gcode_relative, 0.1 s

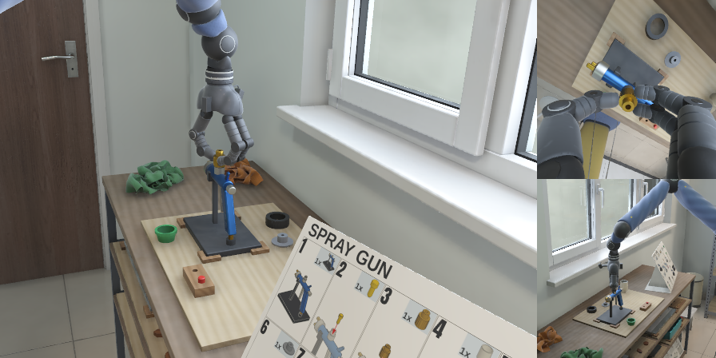R 760 -26 197, -1 0 -100, 34 -94 0, 19, tips 0 -22 159, 15 20 160, -15 20 160. Camera 152 -1059 603, 55 76 -35, 82 -58 3

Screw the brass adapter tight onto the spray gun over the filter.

G91 G1 X0.2 Y-0.4 Z-0.1 A0.0 B0.0 C0.0 S17.6
